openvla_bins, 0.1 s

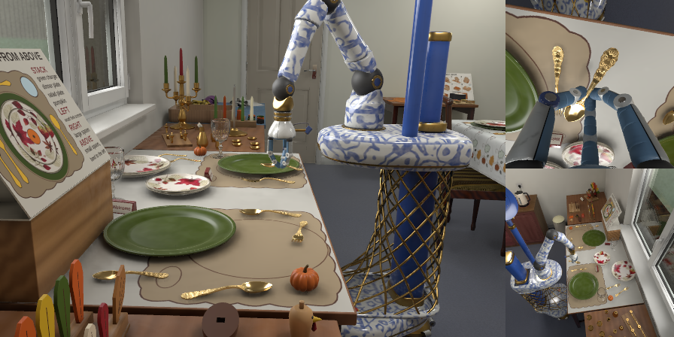R 95 -16 1529, -2 97 26, -39 23 -89, 3, tips 0 -14 146, 6 4 146, -5 4 146. Base. Camera 457, 2 -97 -25

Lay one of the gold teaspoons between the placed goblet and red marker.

124 126 132 128 121 126 0 128 128 128 128 128 128 128 128 128 128 128 128
